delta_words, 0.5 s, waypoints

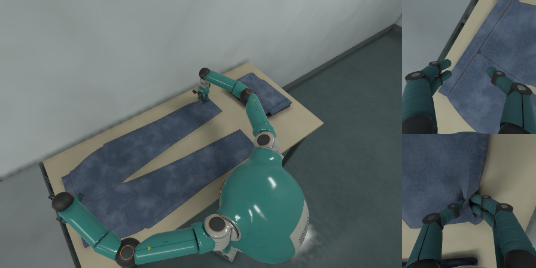R 47 1177 1070, -1 100 1, -55 -1 83, 8, tips 0 -14 145, 12 11 147, -12 11 147. L -549 1063 295, -31 94 15, 44 0 90, 65, tips 0 42 145, 12 -40 147, -12 -41 147. Base. Camera 1195, 2 83 56, 100 -3 0

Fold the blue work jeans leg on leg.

R right 2 down 3 near 2 tipaway 0 close 8t500503500i500490499m500490499 L right 0 open 1t500500500i500500500m500500500 B500500500
